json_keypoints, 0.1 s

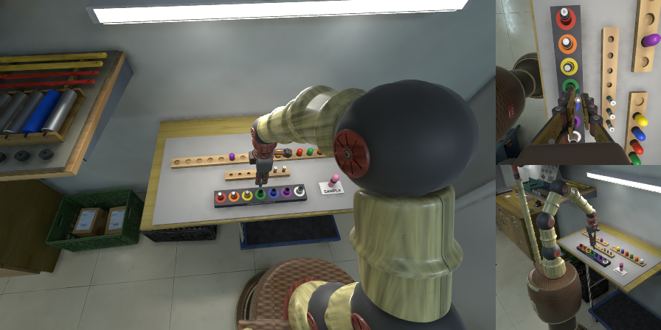R 464 156 134, 1 0 -100, 99 12 1, 12. Camera 45 195 860, 55 2 -83, 3 -100 0
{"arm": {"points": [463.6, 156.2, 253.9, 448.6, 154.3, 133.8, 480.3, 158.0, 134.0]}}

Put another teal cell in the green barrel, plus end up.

{"arm": {"points": [446.9, 154.2, 254.4, 436.3, 152.9, 134.5, 456.2, 155.3, 134.4]}}
